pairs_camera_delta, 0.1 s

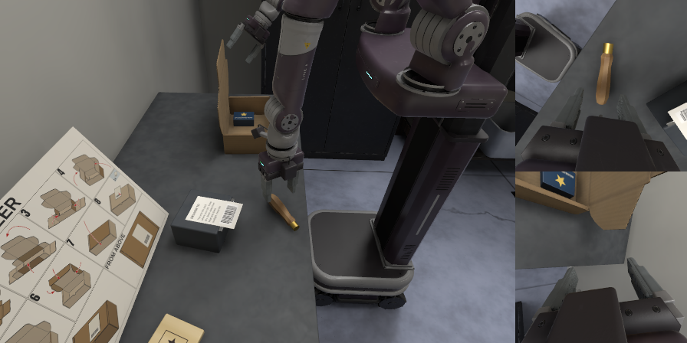R -67 -451 1142, -61 74 28, -69 -32 -65, 88. L 55 49 761, 1 75 67, -90 30 -32, 60. Base. Camera 604, 0 -75 -66

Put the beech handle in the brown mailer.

R: position x=+0 y=+0 z=+0 rotation rx=-0.1 ry=+0.0 rz=+0.0 | L: position x=+5 y=+9 z=-2 rotation rx=-0.6 ry=-3.4 rz=-2.8 | base forward=+0 left=+0 turn_left=+0.0
